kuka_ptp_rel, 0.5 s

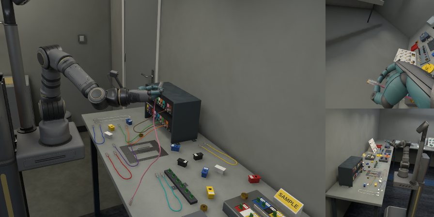R joints 89 12 21 104 120 49 -35, 390 -429 448, 97 17 16, 17 -99 -2, 2, tips 15 28 90, 16 47 92, 6 38 53. Torso joints 586. Base. Camera -6 -1192 706, 44 82 -36, 89 -45 5

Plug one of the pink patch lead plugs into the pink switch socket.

PTP_REL {A1 -2.44, A2 -4.27, A3 0.28, A4 -1.79, A5 5.41, A6 -8.94, A7 -0.45}
GRIP(0.0)
SET_thumb({thumb_x 0.0, thumb_y -1.1, thumb_z 1.2})
SET_index({index_x 0.4, index_y 1.1, index_z 0.1})
